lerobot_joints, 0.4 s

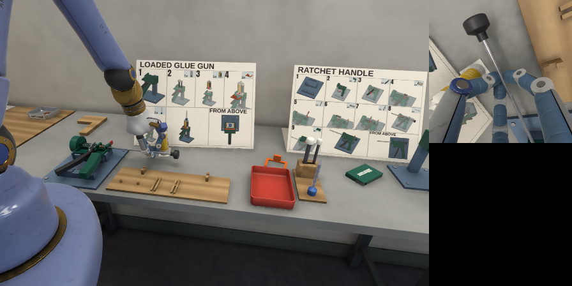R joints 7 26 -13 129 -7 13 -125, 434 -159 36, 17 -19 -97, -38 89 -24, 3, tips 0 -8 147, 11 7 147, -8 4 146. Torso joints 475. Base. Camera -222 -314 443, 86 -5 -50, -4 -100 2
{"j1.pos": 6.5, "j2.pos": 26.1, "j3.pos": -13.5, "j4.pos": 129.0, "j5.pos": -7.3, "j6.pos": 13.0, "j7.pos": -124.5, "grip.pos": 2, "thumb_x.pos": 0.0, "thumb_y.pos": -7.8, "thumb_z.pos": 146.6, "index_x.pos": 10.7, "index_y.pos": 6.7, "index_z.pos": 147.4, "middle_x.pos": -7.9, "middle_y.pos": 3.6, "middle_z.pos": 146.5, "t1.pos": 475.3, "forward.pos": 0.0, "left.pos": 0.0, "turn_left.pos": 0.0}

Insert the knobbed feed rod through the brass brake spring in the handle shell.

{"j1.pos": 0.2, "j2.pos": 26.1, "j3.pos": -15.4, "j4.pos": 129.5, "j5.pos": -7.5, "j6.pos": 13.4, "j7.pos": -119.7, "grip.pos": 0, "thumb_x.pos": 0.0, "thumb_y.pos": -4.8, "thumb_z.pos": 145.3, "index_x.pos": 4.8, "index_y.pos": 2.0, "index_z.pos": 144.0, "middle_x.pos": -4.7, "middle_y.pos": 3.3, "middle_z.pos": 145.0, "t1.pos": 475.3, "forward.pos": 0.1, "left.pos": 0.0, "turn_left.pos": 0.0}
